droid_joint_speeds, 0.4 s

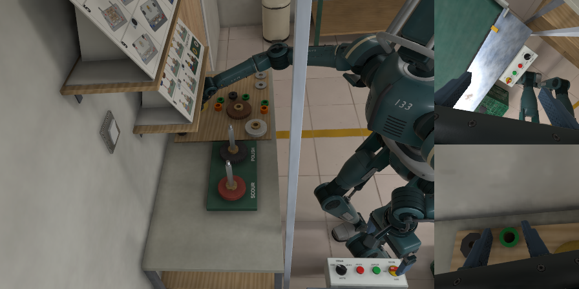R joints 77 47 -94 43 -100 31 18, 700 -521 845, 68 -18 -71, -24 -97 1, 48. L joints -15 108 25 120 110 -89 36, 349 361 1012, 0 0 -100, 0 -100 0, 110. Torso joints 345. Base. Camera 781 654 1906, -13 -66 -74, -94 31 -12

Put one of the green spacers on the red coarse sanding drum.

[-0.08, -0.05, 0.02, -0.09, 0.03, -0.07, -0.04, 0.56, 0.00, 0.00, 0.00, 0.00, 0.00, 0.00, 0.00, 0.00, 0.000, 0.000, 0.000, 0.000]
